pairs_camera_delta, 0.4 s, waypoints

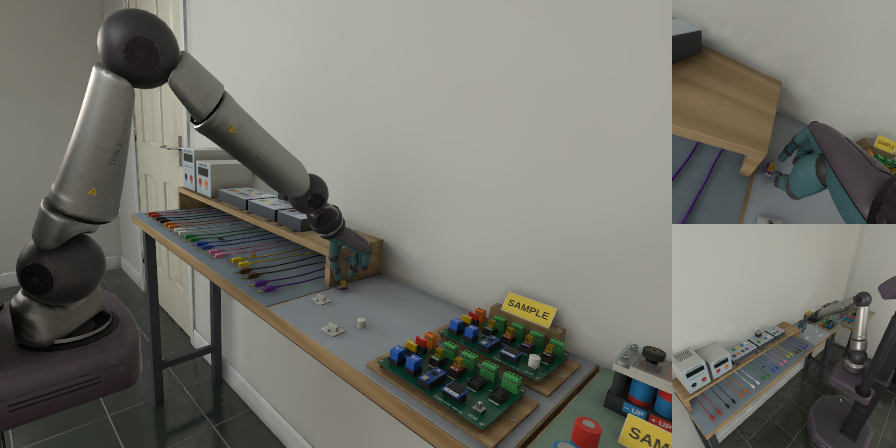R 21 111 914, -10 91 41, 88 -12 46, 7, tips 15 31 124, 16 62 126, 7 44 74, -10 41 66, -22 39 59. Base. Camera 375, 6 -97 -24

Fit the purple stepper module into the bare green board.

position x=-3 y=+17 z=+11 rotation rx=-0.2 ry=+2.1 rz=+0.6 grip=+1 thumb thumb_x=+0 thumb_y=+0 thumb_z=+0 index index_x=+0 index_y=+0 index_z=+0 middle middle_x=+0 middle_y=-1 middle_z=-1 ring ring_x=+0 ring_y=+0 ring_z=-1 little little_x=+0 little_y=+0 little_z=+0 | base forward=+0 left=+0 turn_left=+0.0
